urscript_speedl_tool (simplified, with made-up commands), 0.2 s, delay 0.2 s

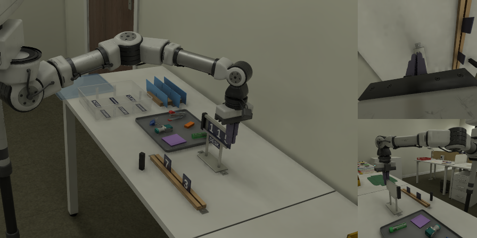R 212 711 1297, 0 100 0, -87 0 -49, 3. Camera 846, 3 45 89, 100 -7 0

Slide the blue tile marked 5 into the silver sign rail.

speedl(in_tool([0.000, 0.000, 0.000, 0.00, 0.00, 0.00]), a=5)
rq_move(195)
